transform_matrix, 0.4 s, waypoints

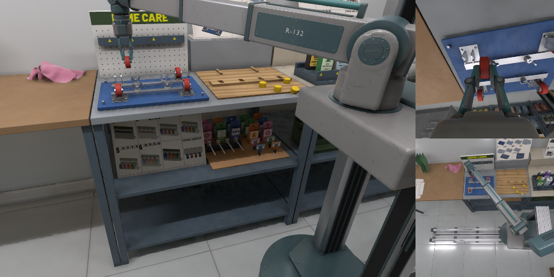R 609 -711 940, -2 2 -100, -100 9 2, 19. Base. Camera 583 512 1202, -23 -84 -49, -97 25 1
matrix: -0.092 -0.996 -0.017 0.609 -0.996 0.092 0.018 -0.711 -0.016 0.019 -1.000 0.940; gripper: 0.019
base: 0.000 0.000 0.000

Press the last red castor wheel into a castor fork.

matrix: 0.026 -1.000 0.001 0.656 -1.000 -0.026 0.001 -0.709 -0.001 -0.001 -1.000 0.920; gripper: 0.000
